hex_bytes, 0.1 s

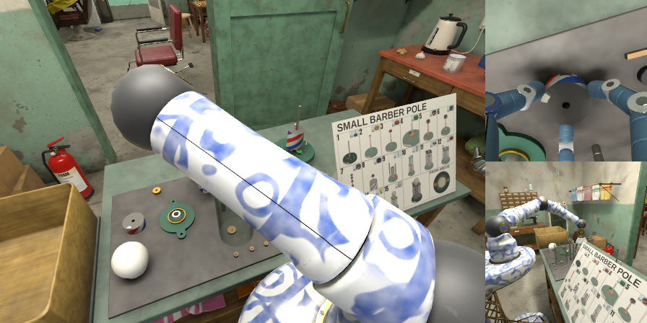R -121 554 535, 0 100 0, 91 0 -42, 52, tips 0 -34 146, 30 17 146, -29 17 146. Base. Camera 589, -1 66 75, 100 1 0

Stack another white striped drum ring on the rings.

8068067C37FF80080EBF2800800800800800800800800800800800800
